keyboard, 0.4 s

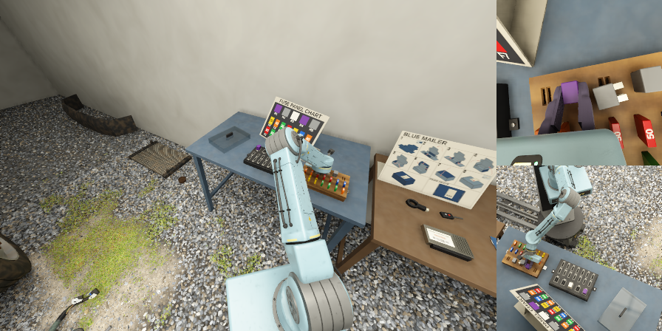R 413 658 688, 35 72 60, 86 0 -50, 21. Base. Head -12 43. Camera 714, 0 68 73, 100 0 0

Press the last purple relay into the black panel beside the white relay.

> r8 x21
